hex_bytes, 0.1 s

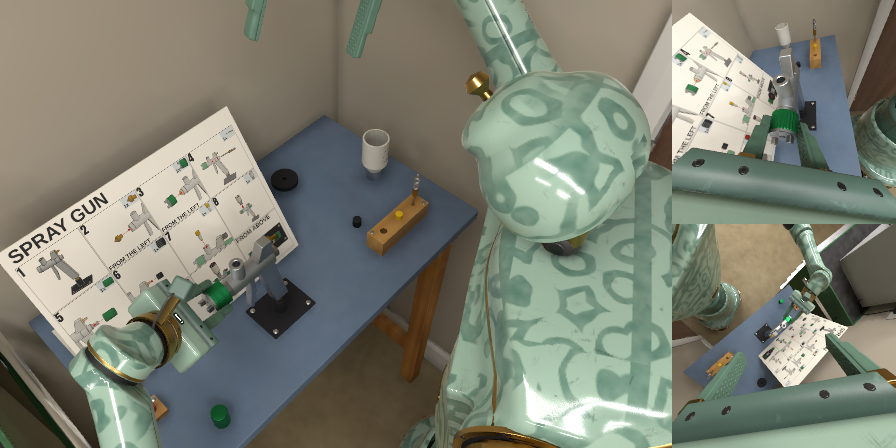R -32 351 538, -28 90 -34, -87 -39 -31, 110. L -183 730 447, 35 56 75, 65 43 -62, 37. Base. Camera 905, 0 78 63, 100 0 0

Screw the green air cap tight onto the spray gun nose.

8008008008008008000007FB8037FC85380186DC16800800800
